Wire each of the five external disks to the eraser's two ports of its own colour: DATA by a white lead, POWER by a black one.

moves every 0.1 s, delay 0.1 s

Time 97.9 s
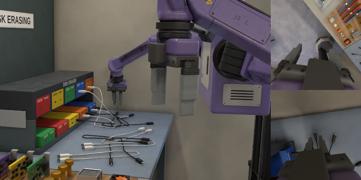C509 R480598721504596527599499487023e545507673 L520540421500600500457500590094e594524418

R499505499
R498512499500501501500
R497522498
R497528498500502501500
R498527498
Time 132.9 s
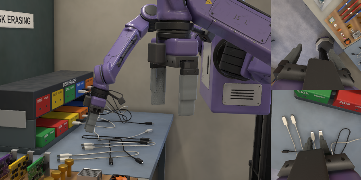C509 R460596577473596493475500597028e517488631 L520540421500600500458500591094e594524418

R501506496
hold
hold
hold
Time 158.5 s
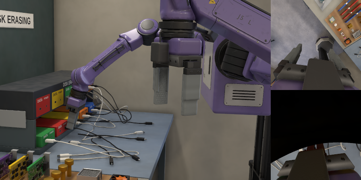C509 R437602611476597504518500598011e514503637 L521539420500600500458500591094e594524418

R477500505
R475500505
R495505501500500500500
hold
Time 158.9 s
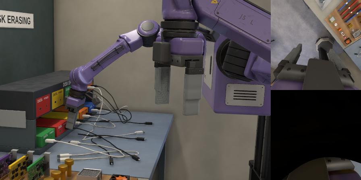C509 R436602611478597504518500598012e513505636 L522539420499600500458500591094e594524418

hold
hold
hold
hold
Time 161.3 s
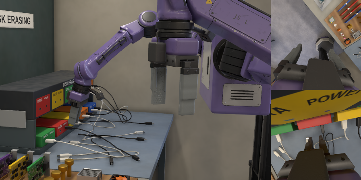C509 R442594600475597505521500598024e515495634 L520539421500600500458500591094e594524418

R511510469500503502500
R505510486
R502507496
hold
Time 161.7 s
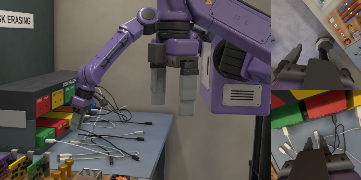C509 R446597589474596507525500597028e513492625 L520540420500600500458500591094e594524418

R500501500
hold
hold
R501506500
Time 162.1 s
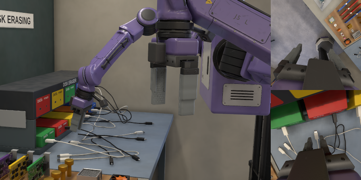C509 R446598589474596506525500597028e513492624 L520540421500600500458500591094e594524418

R501512501
R501522501500499500500
R501527501
R501528500
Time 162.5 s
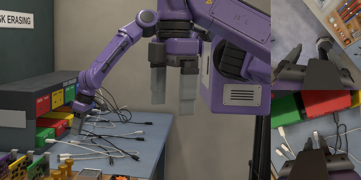C509 R446603589474596506524500597028e512494624 L520539421500600500458500591094e594524418

R501522500e495514496
R500513500e497509498
R500507500e498506500
hold
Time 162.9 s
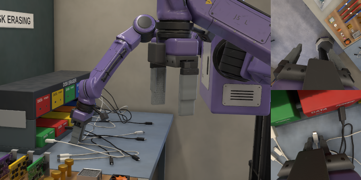C509 R446610589474596506524500597028e510499622 L520540421500600500458500591094e594524418

R500501500500500500472
hold
hold
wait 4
R501492500
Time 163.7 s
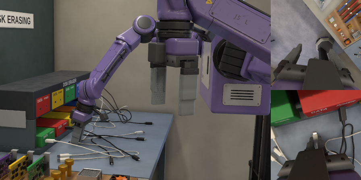C509 R446610589474596506524500597016e510500622 L520539421500600500458500591094e594524418

R501482502
R501466511
R501455524500499500500e516473528
R501449543500498500500e523472542
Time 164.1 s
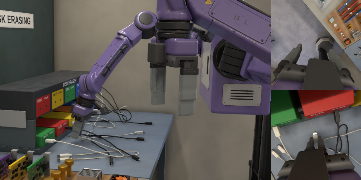C509 R446603591473596506524500597016e512496623 L520540420500600500458500591094e594524418

R502449558e529475551
R502451568501498500500e534480555
R502452570501498499500
R498456565501498499500
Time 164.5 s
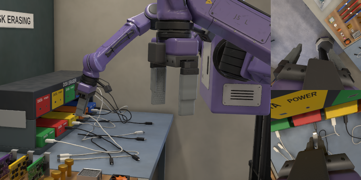C509 R447585611473596506521500598016e522486640 L520539421500600500458500591094e594524418

R493463557500498499500
R486477540
R481489524
R483498510
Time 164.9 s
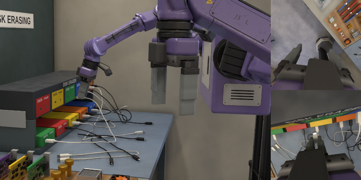C509 R445573630473596505519500598016e532485652 L520539421500600500458500591094e594524418

R489500504
hold
hold
hold
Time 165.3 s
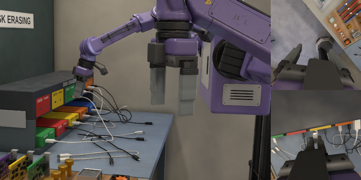C509 R441573631474596505519500598016e530487651 L520540421500600500458500591094e594524418

R500500500
hold
R499500500
R498500500
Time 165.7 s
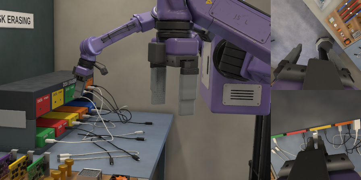C509 R441573631473596505519500598016e529486651 L520539421500600500458500591094e594524418

R496500501e497506501
R494501501500499499500
R493501502
R493500502
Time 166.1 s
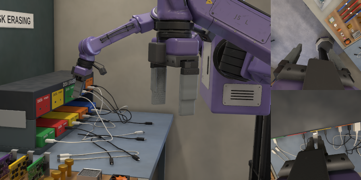C509 R440573632474596505519500598016e529488652 L520539421500600500458500591094e594524418

R493499501
R493499501
R494500501
R493500501
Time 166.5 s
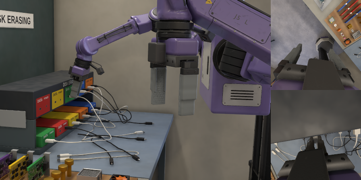C509 R437573632475597505518500598016e527489650 L520539421500600500458500591094e594524418

R492500501
R490500502
R488500502
R487500503
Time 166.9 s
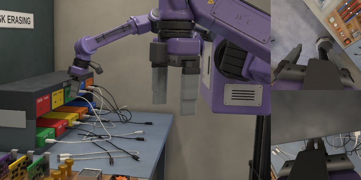C509 R437573632476597505518500598016e526491649 L520539421500600500458500591094e594524418

R485500503
R484500503
R484500503
R482500504
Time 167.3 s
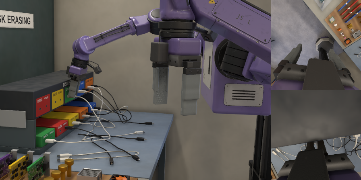C509 R435573633477597505518500598016e524492648 L521539420500600500458500591094e594524418

R480500504
R477500505
R493505501500500499500
R494505501500500500500
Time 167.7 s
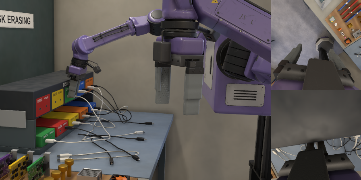C509 R435573633479598504518500598016e523493647 L522539420499600500458499591094e594524418

hold
hold
hold
hold
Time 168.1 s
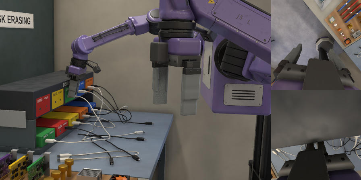C509 R435573633479598505518499598016e523492647 L521539420500600500458500591094e594524418

R495505501500500501512 L495501501
R497505500
R499505500500500500500
R502500500
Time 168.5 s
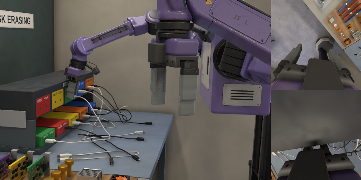C509 R434574632478598505518499598028e523492647 L519540421500600500458500591094e594524418

L502499500
R502499501
hold
hold
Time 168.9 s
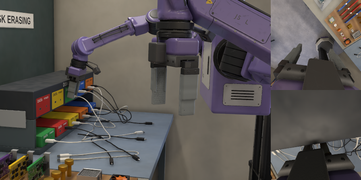C509 R435574633478597505518499598028e523492648 L520539421500600500458500591094e594524418

hold
hold
hold
R500500499
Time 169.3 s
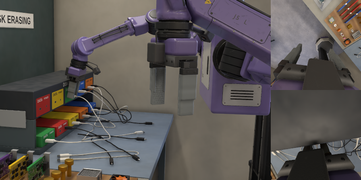C509 R435574633478598505518499598028e524492648 L519540421500600500458500591094e594524417

R500499499
R501494499 L500500500
R503487498500499500500 L501500500
R511479492500494500500
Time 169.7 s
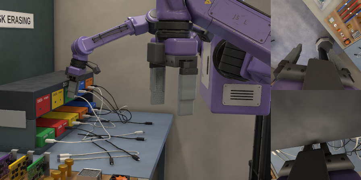C509 R435573633478597505518499598028e524491648 L519540421500600500458500591094e594524417

R520477484500487500500
R529488472500477500500e519490517
R536503462499469501495e517498520
R540514454499463501500e514504519
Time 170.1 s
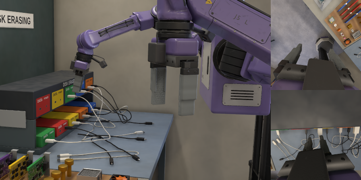C509 R442567626477597501499499600028e529487651 L520540421500600500458500591094e594524418

R542518452499460501500e510506516
R543519450499459500500e506509512
R543519450499459500500e502511509
R543519451499459500500e499512506
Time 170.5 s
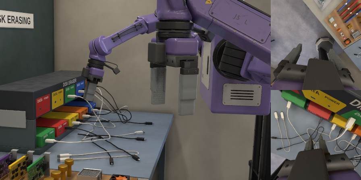C509 R457573608479597489452500588023e533488657 L520540421500600500458500591094e594524418

R543518451499459501500e496511503
R543519452499459500500e491513499
R543519451499459500500e488513495
R543519451499459500500e484514490
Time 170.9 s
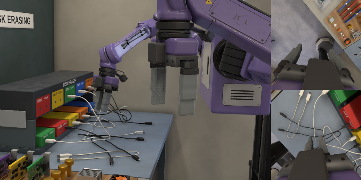C509 R471580590486597479415500553023e532492658 L520539421500600500458500591094e594524418

R543519450498459500500
R542518450498459500500
R542518451498459500500
R541518452499460500500e476517473
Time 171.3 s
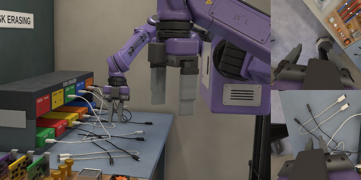C509 R486587572499597474400500504023e525497653 L520540421500600500458500591094e594524418

R540517455499463499500
R535516461499468499500
R529514468499473499500
R520514478499481500500
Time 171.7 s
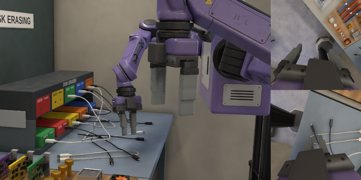C509 R499593556511596475408500461023e517502643 L520540421500600500458500591094e594524418

R512513486499488500500
R505510493
R502506497
hold
